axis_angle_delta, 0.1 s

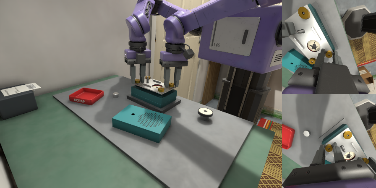R 548 -105 95, 0 0 -100, -98 21 0, 29. L 452 -7 96, -1 0 -100, -93 37 0, 29. Base. Camera 866 448 325, -47 -78 -42, -86 51 2

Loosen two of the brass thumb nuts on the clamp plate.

right position: 0.0 0.0 0.1; rotation: 0.00 0.00 -1.00 33.0
left position: 0.0 0.1 0.0; rotation: 0.00 -0.02 -1.00 33.0
base: 0.0 0.0 0.0
